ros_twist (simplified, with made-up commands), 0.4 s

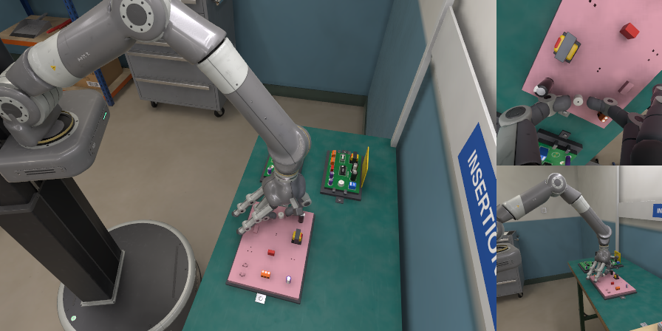R 642 -144 26, -5 -1 -100, -99 -17 5, 25, tips 0 -25 157, 30 124 157, 0 23 160, -30 124 157. Camera 539 -675 811, 2 69 -73, 100 -8 -4

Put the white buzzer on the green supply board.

twist: {linear: {x: 0.000, y: 0.000, z: -0.004}, angular: {x: 0.00, y: 0.00, z: 0.00}}
gripper: {position: 0.020}
thumb: {thumb_x: 0.000, thumb_y: 0.010, thumb_z: 0.002}
index: {index_x: 0.000, index_y: 0.000, index_z: 0.000}
middle: {middle_x: 0.000, middle_y: -0.009, middle_z: 0.000}
ring: {ring_x: 0.000, ring_y: 0.000, ring_z: 0.000}
